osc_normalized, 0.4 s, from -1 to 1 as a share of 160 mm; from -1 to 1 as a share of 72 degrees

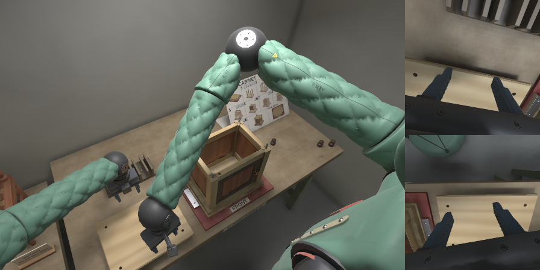R 419 316 190, 0 -1 -100, -21 98 -1, 70. L 687 358 116, 0 0 -100, 1 -100 0, 70. Base. Camera 128 362 998, 57 -36 -74, -53 -85 1

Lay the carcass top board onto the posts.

[-0.054, 0.226, -0.415, -0.002, 0.003, -0.145, -0.28, -0.005, 0.004, 0.002, 0.000, 0.000, 0.000, -0.27, 0.000, 0.000, 0.000]
